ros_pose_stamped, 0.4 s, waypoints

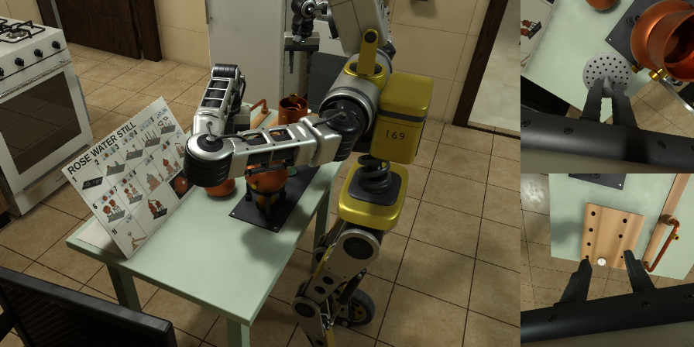R 300 -300 292, 1 0 -100, 93 37 1, 46. L 331 180 267, 0 0 -100, -92 -38 0, 15. Base. Camera -114 1033 945, 30 -72 -62, -92 -39 0
right_pose: {position: {x: 0.3000, y: -0.3001, z: 0.2923}, orientation: {x: 0.562, y: 0.827, z: 0.002, w: 0.002}}
right_gripper: {position: 0.0455}
left_pose: {position: {x: 0.3308, y: 0.1800, z: 0.2666}, orientation: {x: -0.832, y: 0.555, z: -0.001, w: 0.002}}
left_gripper: {position: 0.0145}
base: {forward: 0.0000, left: 0.0000, turn_left: 0.000}

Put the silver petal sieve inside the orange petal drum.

right_pose: {position: {x: 0.3001, y: -0.3002, z: 0.2923}, orientation: {x: 0.562, y: 0.827, z: 0.002, w: 0.002}}
left_pose: {position: {x: 0.3127, y: 0.1156, z: 0.3181}, orientation: {x: -0.843, y: 0.538, z: 0.000, w: 0.002}}
left_gripper: {position: 0.0072}
base: {forward: -0.0001, left: 0.0000, turn_left: 0.000}
